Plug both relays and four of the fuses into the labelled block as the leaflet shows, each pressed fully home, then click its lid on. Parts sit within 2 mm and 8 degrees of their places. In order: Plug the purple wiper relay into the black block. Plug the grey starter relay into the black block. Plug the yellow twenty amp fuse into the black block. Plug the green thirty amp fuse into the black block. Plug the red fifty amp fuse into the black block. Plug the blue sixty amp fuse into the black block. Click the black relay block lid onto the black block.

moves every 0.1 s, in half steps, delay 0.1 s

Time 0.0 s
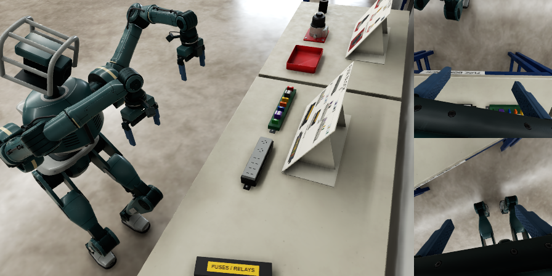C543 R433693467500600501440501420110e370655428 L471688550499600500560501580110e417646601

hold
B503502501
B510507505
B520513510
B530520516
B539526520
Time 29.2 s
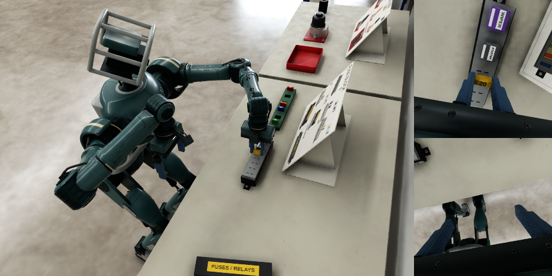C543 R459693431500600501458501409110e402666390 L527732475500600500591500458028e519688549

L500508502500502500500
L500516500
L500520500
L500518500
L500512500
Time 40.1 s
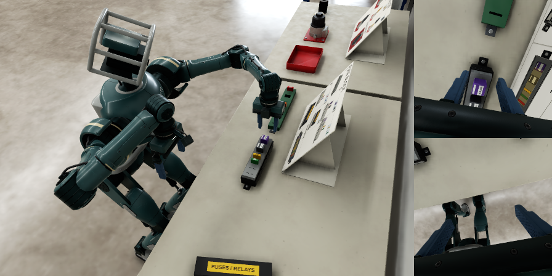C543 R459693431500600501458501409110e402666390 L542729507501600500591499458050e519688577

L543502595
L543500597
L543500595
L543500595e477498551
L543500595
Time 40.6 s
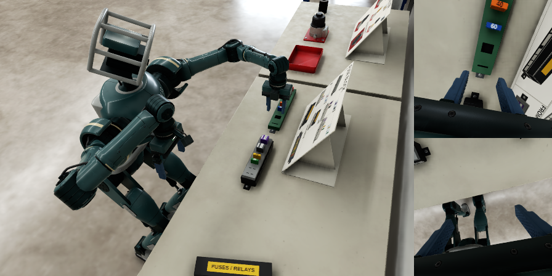C543 R459693431500600501458501409110e402666390 L554729533500600500591500458050e514691594

L543500597
L543502597
L543500595
L543500595
L543500595
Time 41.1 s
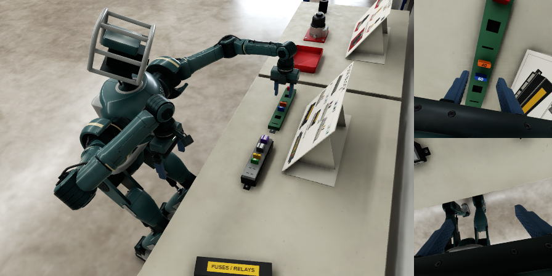C543 R459693431500600501458501409110e402666390 L566729558500600500591500458050e509691605

L543504595e496494508
L541508593500500500500e498494504
L534526579500500500500e500504502
L526554553e500518502
L515568530e496520506
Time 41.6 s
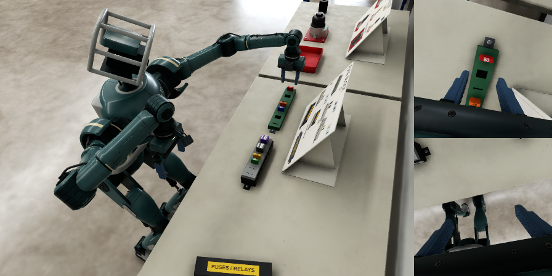C543 R459693431500600501458501409110e402666390 L577732583500600499591500458050e507692607

L506560512
L500538502
hold
L500502498
hold
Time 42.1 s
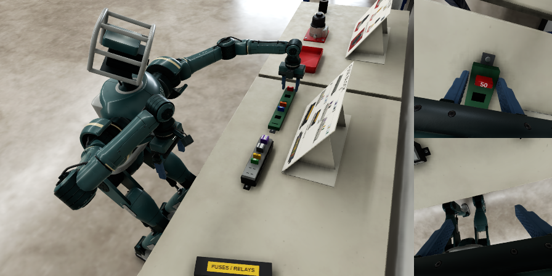C543 R459693431500600501458501409110e402666390 L579744586500600500591500458050e507695608

hold
L502500500500500500492
L504500500500500500460
L502500498500500500460
L500500498500500500460
L500500500
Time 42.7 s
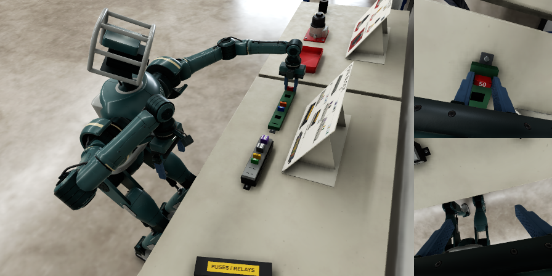C543 R459693431500600501458501409110e402666390 L579744586500600500591500458029e507695608

hold
hold
L500496500
L500478500
L500454498
L496428492
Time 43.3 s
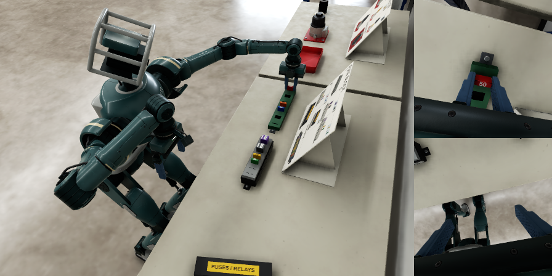C543 R459693431500600501458501409110e402666390 L579742586500600500591500458028e507695607

L489414480
L479426453
L468452425
L461480411e504490494
L457494407
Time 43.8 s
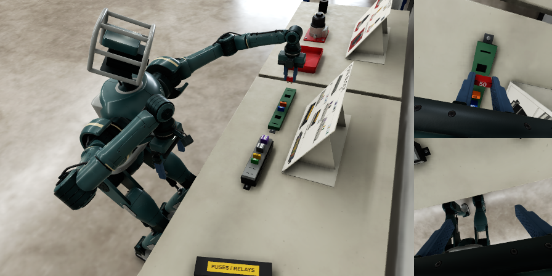C543 R459693431500600501458501409110e402666390 L575724576501600500591499458028e508690606

L457500405
L457502403
L457500403
L455500403e519494465
L457500403e517488464
